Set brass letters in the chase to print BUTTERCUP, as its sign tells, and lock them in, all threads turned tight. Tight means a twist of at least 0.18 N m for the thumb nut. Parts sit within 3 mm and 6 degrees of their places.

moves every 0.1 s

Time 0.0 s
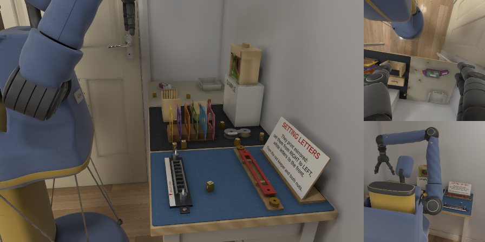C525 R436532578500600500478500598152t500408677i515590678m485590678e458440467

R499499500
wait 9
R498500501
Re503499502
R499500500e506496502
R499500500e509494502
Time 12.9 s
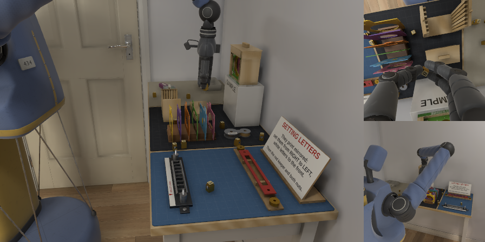C525 R516577510496600504514497599006t500485675i515509676m485517678e447464430

R487494442499513500500e486500448
R488496442499513501500e485503449
R488497441500514501500e483504450
R488498442500514500500e480504451
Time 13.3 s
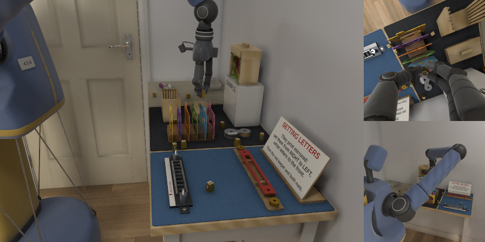C525 R511575485497600505534497594006t500485675i515509676m485517678e439464407

R488498442500513500500e479505452
R487499442499513500500i500499500m500490497e478507454
R488500442499513501500e477508456
R488501442500513501500e475509457
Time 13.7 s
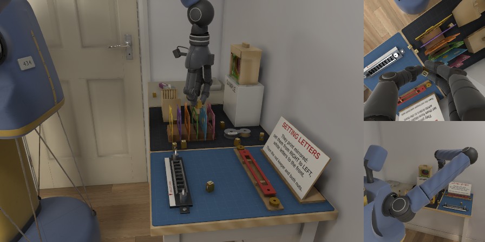C525 R506576459497600506551497586006t500485675i515509676m485517678e429466386

R488501442500513500500e474510458
R488503442500512500500e473511460
R488504443500511500500e474512463
R488506443499511501500e474513465
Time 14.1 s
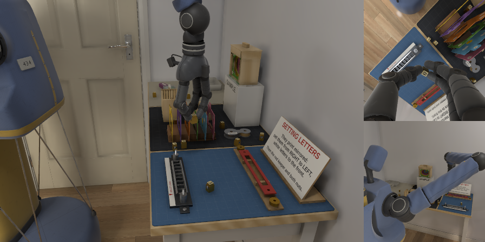C525 R501578434499600507566496575006t500485676i515509676m485517678e416470367

R488508443499511500500e474515466
R488513444500511500500e474517467
R488518445500510500500
R489523449499509500500
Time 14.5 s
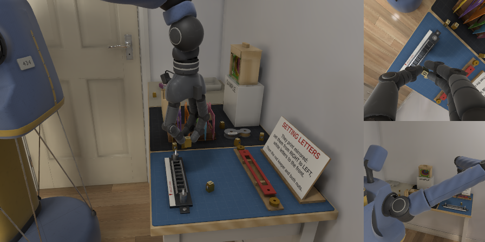C525 R496585409500600508576495564006t500485676i515509676m485517678e404477353

R491529457499507500500
R492533466500506500500e489522483
R494532479500504500500
R497527490499503500500t500507498m500489496
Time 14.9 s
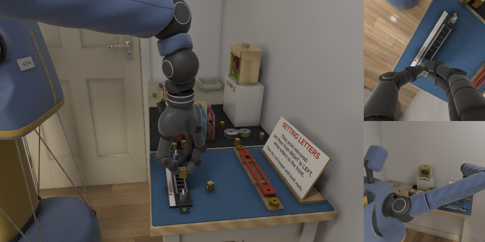C525 R494599397500600508581496558006t500485676i515509676m485517678e398486344

R499519498
R500511501
R499504501
R498501501
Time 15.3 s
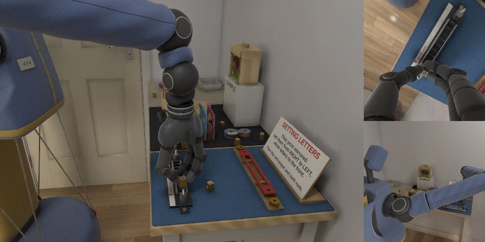C525 R494604396499600507582496557005t500485676i515509676m485517678e399489344

hold
hold
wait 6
R500498502
hold
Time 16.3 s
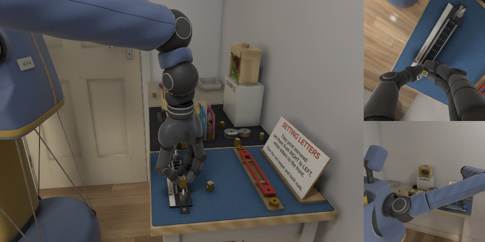C525 R494604396500600507582496557005t500485676i515509676m485517678e400489344

hold
hold
R498503501500500501500
R498507500500499502500
R499508500
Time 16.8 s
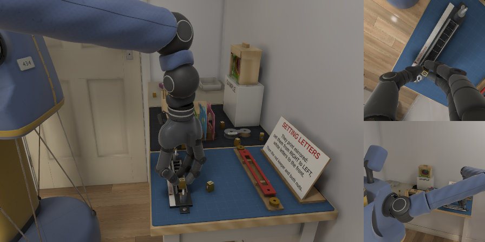C525 R493606396498600507582498558005t500485676i515509676m485517678e401490344

R499505501
R499504502
R499503502e503501501
R499502501
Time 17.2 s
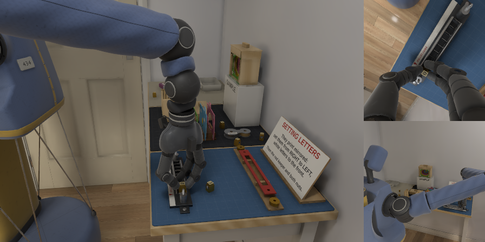C525 R493609396497600507581498558005t500485676i515509676m485517678e402491345

hold
hold
hold
Rt500505498m500492497
Rt500502499m500497499
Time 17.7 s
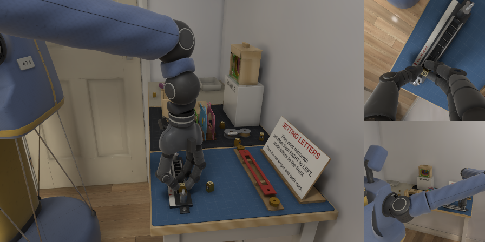C525 R493609396498600507581498558005t500485676i515509676m485517678e402491345

Rt500499500i500501500m500501500
Rt500498500i500503500m500502500
Rt500497500i500504500m500503500
Rt500496500i500505500m500504500
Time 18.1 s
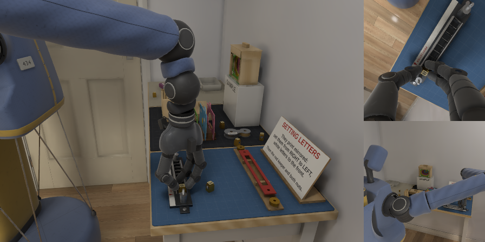C525 R493609396498600507581498558010t500483676i515511676m485519678e402491345

Rt500496500i500506501m500502500
Ri500507502
Rt500498500i500506502
hold
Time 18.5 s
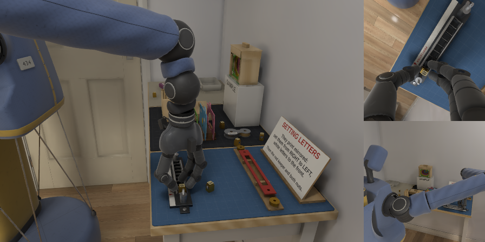C525 R493609396498600507581498558018t500479676i515518677m485521678e402491345

Ri500503501
hold
hold
R499489501t500499500i500502500m500501500
R501479503500498499500
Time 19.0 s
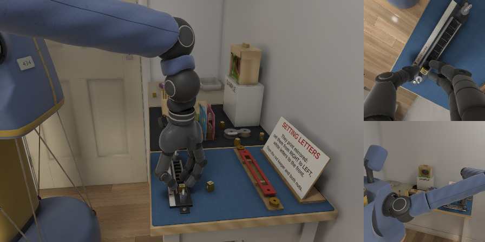C525 R494607396498600507581497558021t500478676i515521678m485521678e401490345

R510477512499489497500t500499500
R519482522498478496500t500496500i500504500m500503500e517486518
R525488529498470495500e522484523
R526492530497466493500e522496518
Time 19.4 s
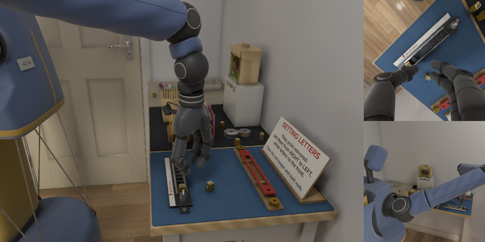C525 R502600406502600505556494583027t500474676i515524678m485524678e406484351

R523494527496465493500e519506512
R521496524496465493500e517502513
R520496524496465493500e516495516
R519495524495466493500e515500513
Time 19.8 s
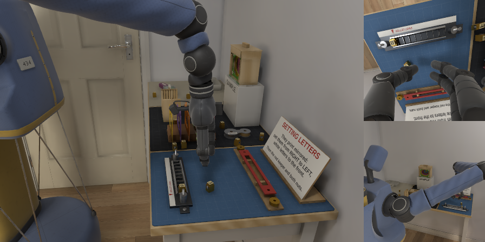C525 R512599416510599502507497600029t500474676i515525678m485525678e414483358

R518496523494466494500e515507510
R518497521493465494500
R518497520493465494500
R517496521492465494500
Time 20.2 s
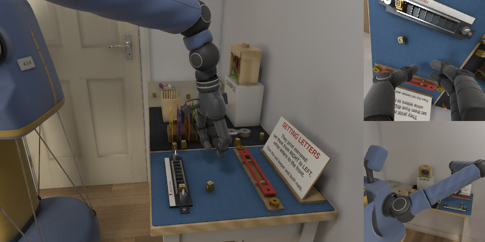C525 R521598424517598500457508590029t500474676i515525678m485525678e420483363

R516497521491465495500e514499514
R516497520491466495500e514505511
R516498520490466495500e513503513
R516498519489466495500e512497516
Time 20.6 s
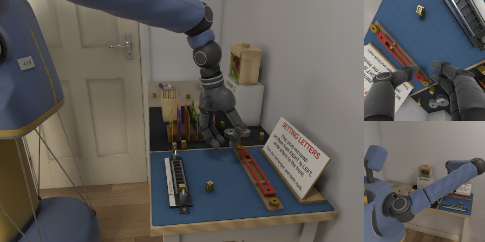C525 R528598433525597497419523555029t500474676i515525678m485525678e426482370

R515497520488466496500e512492519
R516497520488466496500e513500515
R516499520488467496500e514508512
R516500518487467497500e513505514
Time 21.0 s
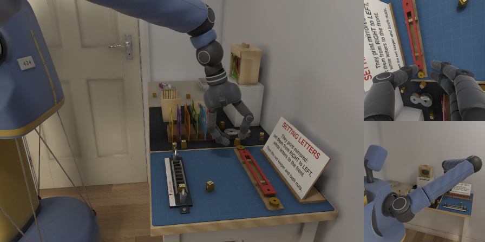C525 R536598441532595494406532505029t500474676i515525678m485525678e431480377

R516499520486467497500e513496521
R516499521485467497500e513495522
R516498521485468497500e515509515
R517499521485468497500e516523507
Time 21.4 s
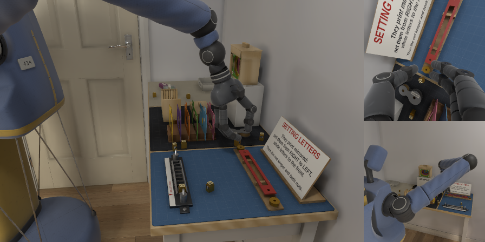C525 R542598448538592491414532459029t500474676i515525678m485525678e436479386

R518501520484468498500e516516513
R518500521483468498500
R519499524482468498500e515503524
R519499524482469498500e516510521
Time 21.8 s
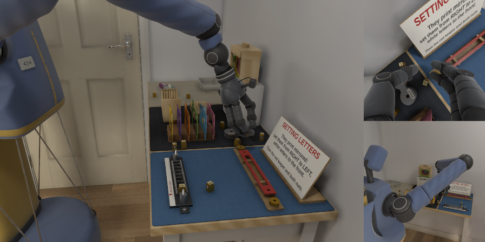C525 R552599458546588488450515415029t500474676i515525678m485525678e443482394

R521501524481470499500e516506526
R523500525481470499500e516507527
R523501528482472499500e517512526
R522501527483475499500e516509529
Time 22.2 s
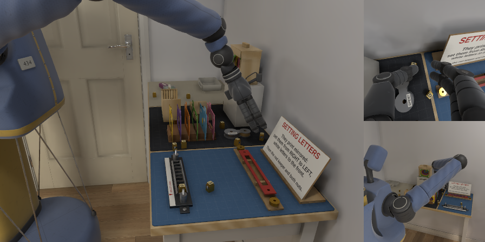C525 R562600469552584486490490401029t500474676i515525678m485525678e449485405

R521501525485479499500e514506530
R517503521488484499500e512511522
R509506512494491499500e509516508
R503507504498497499500e505517498
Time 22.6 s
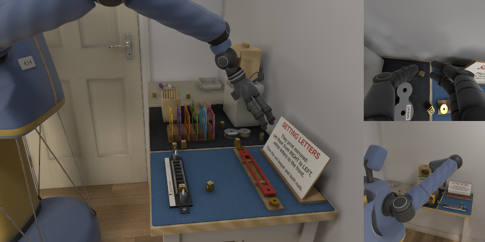C525 R569602476555582485509476403029t500474676i515525678m485525678e454488414

R499505500e503513496
R499502500
hold
hold
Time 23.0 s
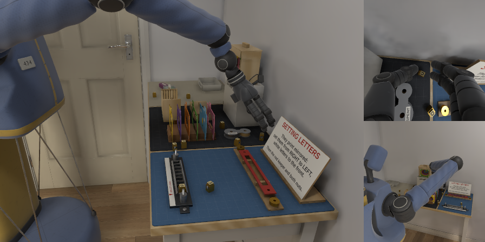C525 R569603475555582485509476403029t500474676i515525678m485525678e455491413

hold
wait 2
R498506501
R498513501
R499517500
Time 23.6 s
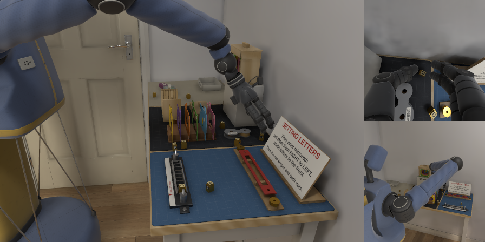C525 R568605475555582485509476403029t500474676i515525678m485525678e455492413

R499516500m500499500
R498512500t500503499i500497499m500497499
R499506501t500502500i500498500m500498500
R499501501t500503499i500497499m500497499
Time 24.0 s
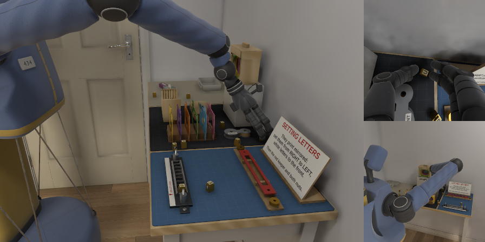C525 R568612475555582485509476403025t500475676i515524678m485523678e456496413

Rt500506499i500495499m500495499
Rt500501500i500499500m500499500
Rt500502500i500498500m500497500
Rt500502501i500497501m500497501
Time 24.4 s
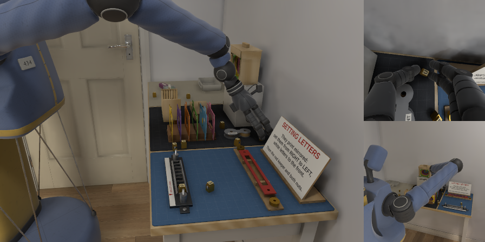C525 R568612475555582485509476403019t500478676i515521677m485520678e456496413

hold
Rt500503501i500496501m500496500
Rt500504501i500495500m500495500
Rt500499500i500499500m500499500
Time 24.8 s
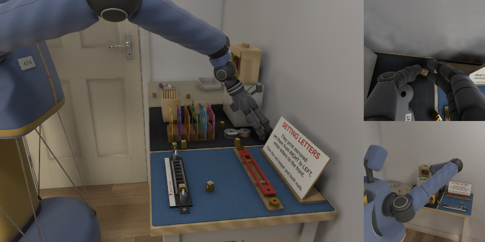C525 R568612475555582485509476403012t500482677i515516678m485517679e456496413

Rt500503499i500498499m500497499
Rt500506497i500496498m500494497
Rt500509496i500494497m500492496
Rm500493497
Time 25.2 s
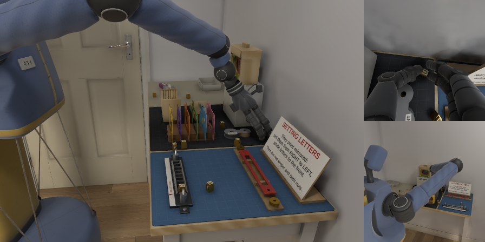C525 R568612475555582485509476403009t500483676i515513676m485516678e456496413

Rt500508497i500496499m500491497
Rt500507498
Rt500506498
Rm500489496
R499497501
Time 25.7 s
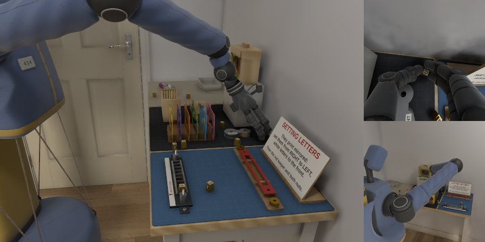C525 R568612475555582485509476403006t500485675i515509675m485517678e456496413

R498489499
R494481495500502501500
R483478485501505502500
R473481474501509503500
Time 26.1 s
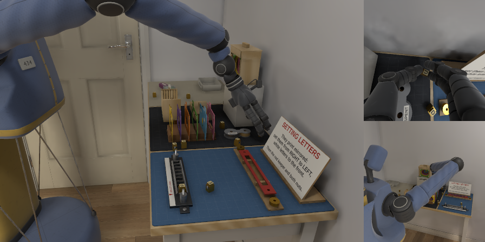C525 R565606472554583484506477403006t500485675i515509675m485517678e454492410

R465485464502513504500
R460488460502517504500
R458490458501520505500e488491481
R458491458501522505500e489491485
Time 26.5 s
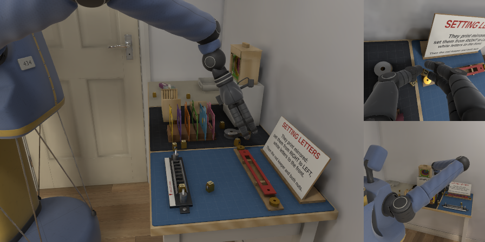C525 R549602455545586475485479403006t500485675i515509675m485517678e447487399

R459492459500523505500e490492487
R458495457499524504500e490483495
R458496458498525503500e491476503
R457498458497525503500e491476506
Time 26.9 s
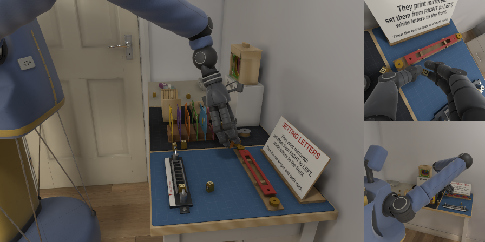C525 R531600437530588462455479413006t500485675i515509675m485517678e442479395

R457500458496524502500e491475509
R458500457495523501500e492477508
R459500457495522500500e492478508
R459502458495520500500e492487501
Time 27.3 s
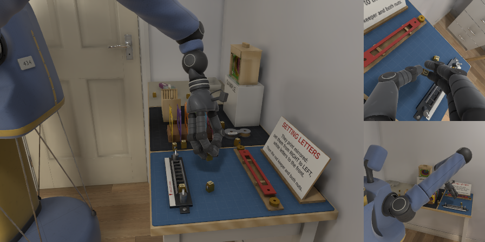C525 R513600418515585450429474434006t500485675i515509675m485517678e436468397

R459502459495517500500e492497491
R463503463495514500500
R471505471496510500500
R480509481497507500500
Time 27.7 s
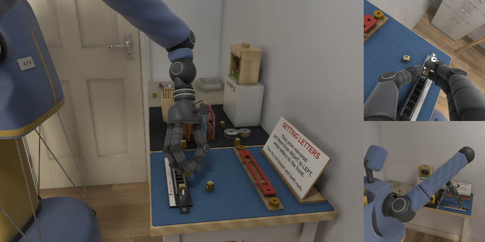C525 R498602402506582443417472451006t500485675i515509675m485517678e432467391

R490509491
R496508498
R499505501
R499502501
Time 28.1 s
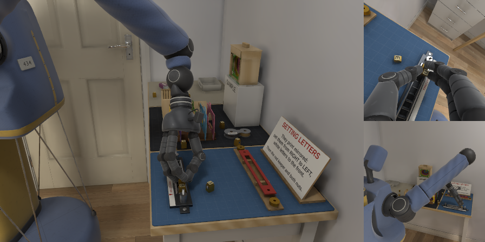C525 R496606399504581442416471454006t500485675i515509675m485517678e433469390

hold
hold
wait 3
R499500501500500501500t500505499m500488496
R498501501501501502500
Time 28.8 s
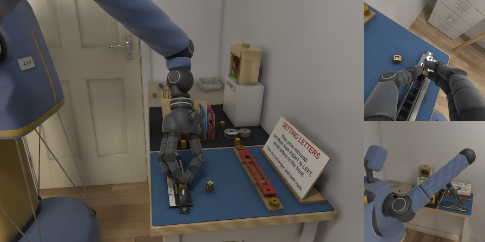C525 R496607399503581442416470454006t500485675i515509675m485517678e433470390

R499503501
R499503501500500500500
R499503501t500508497i500499500
R499502501
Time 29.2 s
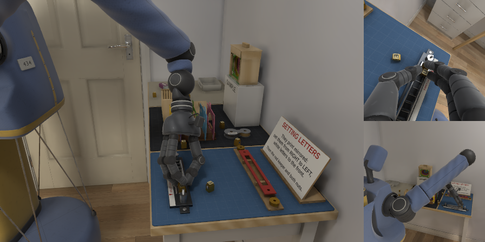C525 R495609399502582442416470455006t500484676i515509675m485516678e434471390

R499501501
hold
R500502501
hold
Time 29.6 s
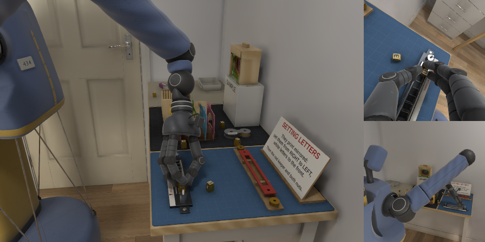C525 R496609399502581442416470455006t500484676i515509675m485516678e435471390

R499501501
hold
Rt500505498m500491497
Rt500502499i500499500m500497499
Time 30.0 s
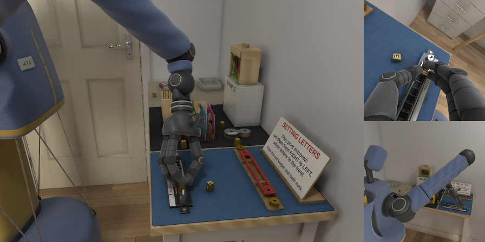C525 R496609400502581442416470455006t500484676i515509675m485516678e435471390

Rt500499500i500501500m500501500
Rt500498500i500503500m500502500
Rt500497500i500504501m500503500
R499501501t500497500i500504501m500503500
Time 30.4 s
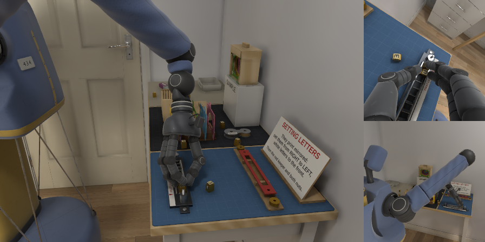C525 R496609400502581442416470455010t500482676i515511675m485519679e435471390

Ri500504501
Ri500505502
hold
Ri500504502
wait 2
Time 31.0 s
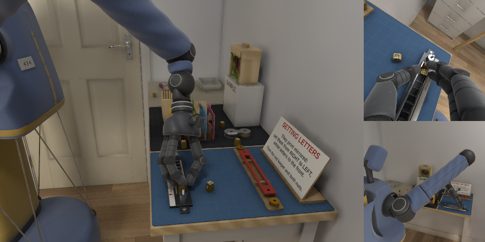C525 R496609400502581442416470455016t500479676i515514675m485521679e435471390

R498490500t500498500i500508502m500501499
R500480503501501499500i500510503e494487503
R509474516502506495500t500498500i500506502e498476521
R518474531504513491500i500502501e504480529
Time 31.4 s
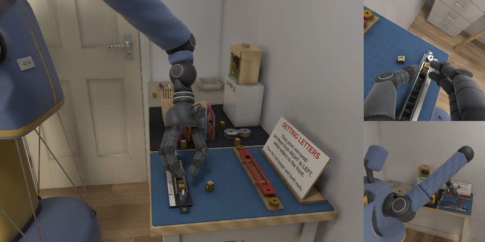C525 R498602404503583444412475459022t500478676i515522678m485522678e433465394

R527475543506520487500t500499500
R530477546508525484500
R531478544509529483500
R529479542510531483500e509503513
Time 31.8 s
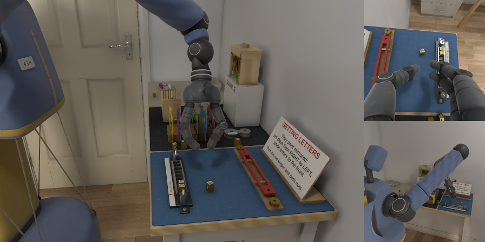C525 R510594420502587451401496489023t500477676i515522678m485522678e436463402

R527480540510531483500e506494520
R527479540510531484500e505494519
R526480539510532485500e507503512
R525484537511533486500e510511506
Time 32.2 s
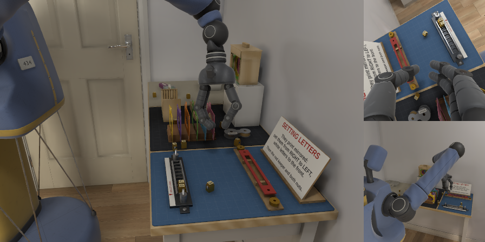C525 R523585440503593465411519542023t500477676i515522678m485522678e439461410

R524487537511533487500e511512507
R523487539511533488500e509505515
R520491543511533490500e510506517
R516495547511534491500e512514511
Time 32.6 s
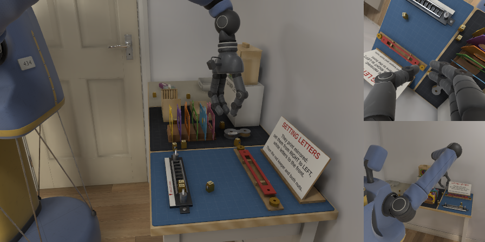C525 R533581457504597478446521582023t500477676i515522678m485522678e442463416

R509503550511534492500e515523504
R503510552512534493500e515526500
R498516555512533494500
R495521556511530496500
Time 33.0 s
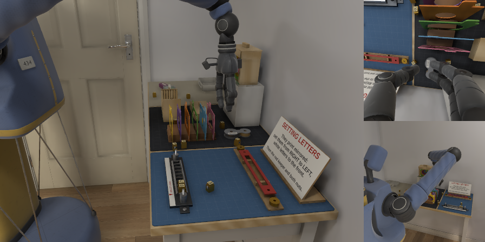C525 R534585477505599490488511599023t500477676i515522678m485522678e448472417

R497526552510522497500
R501529543509514498500
R503528531506507499500e513526507
R503525521504502500500e511522508
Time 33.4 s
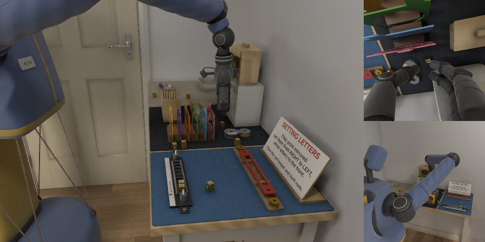C525 R535599496506600500513499599023t500477676i515522678m485522678e454484420

R502518511e507516504
R501512504e504511500
R499506501501500499500
hold
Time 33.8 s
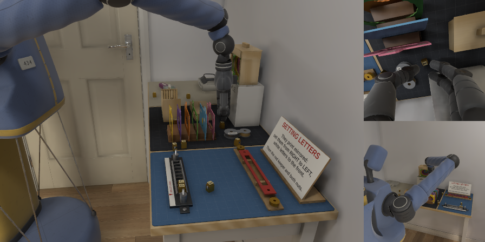C525 R535604498507600502513497599023t500477676i515522678m485522678e456488421

hold
R499499501
hold
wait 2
R501505501
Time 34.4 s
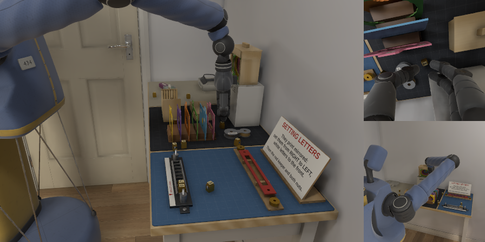C525 R535604498507600502512497599023t500477676i515522678m485522678e456489420

R503513501
R503518501499500500500
R501516501
R499511501
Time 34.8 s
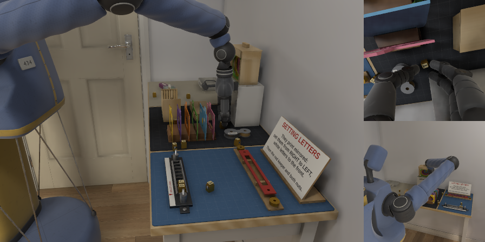C525 R537611498507600501513498599023t500477676i515522678m485522678e458493422

R499506500
hold
hold
Rt500504500i500496500m500496500
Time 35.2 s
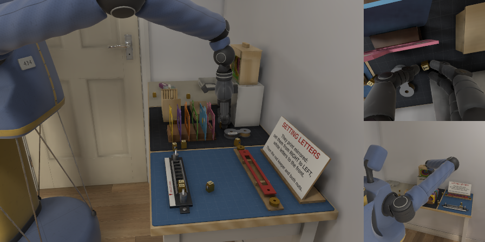C525 R537613498507600501512498599023t500477676i515522678m485522678e458494422

Rt500505500i500495500m500495500
R499499501i500495500
Rt500505500i500495500m500495500
Rt500501500i500499500m500499500
